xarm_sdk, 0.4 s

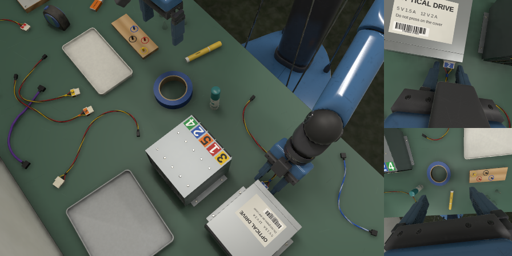R 530 -188 225, 8 2 -100, -15 -99 -3, 94. L 646 217 34, 49 -12 -86, -23 -97 0, 40. Base. Camera 916 204 903, -30 -24 -92, -60 80 -2
right.set_servo_cartesian([530.3, -188.0, 224.7, -178.1, -4.2, -8.8])
right.set_gripper_position(850)
left.set_servo_cartesian([645.9, 216.8, 34.5, 179.9, -30.4, -13.5])
left.set_gripper_position(360)
base.move(0.0, 0.0, 0.0)

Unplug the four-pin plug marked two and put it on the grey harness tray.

right.set_servo_cartesian([530.6, -188.0, 224.6, -178.1, -4.2, -8.8])
left.set_servo_cartesian([646.5, 216.9, 34.7, 179.9, -30.4, -13.4])
left.set_gripper_position(0)
